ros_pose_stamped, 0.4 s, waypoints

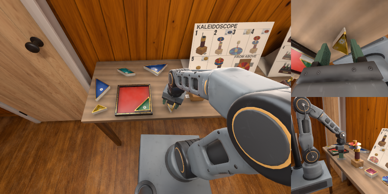R 319 42 38, -1 -1 -100, -42 -91 1, 54. Base. Head 1 57. Camera 10 168 568, 54 1 -84, 2 -100 0
pose: {position: {x: 0.3191, y: 0.0422, z: 0.0380}, orientation: {x: 0.977, y: -0.213, z: -0.003, w: 0.004}}
gripper: {position: 0.0543}
base: {forward: 0.0000, left: 0.0000, turn_left: 0.000}
head: {pan: 0.020, tilt: 0.997}

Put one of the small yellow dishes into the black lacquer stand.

pose: {position: {x: 0.3189, y: 0.0412, z: 0.0277}, orientation: {x: 0.977, y: -0.213, z: -0.002, w: 0.004}}
base: {forward: 0.0001, left: 0.0000, turn_left: 0.000}
